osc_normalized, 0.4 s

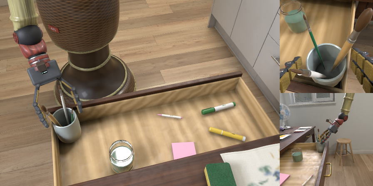R 578 398 102, 36 63 -69, 87 -50 0, 100. Camera 890 871 818, -56 -33 -76, -51 86 0

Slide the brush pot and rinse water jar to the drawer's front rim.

[-0.102, -0.167, 0.193, 0.000, 0.000, 0.000, -0.57]
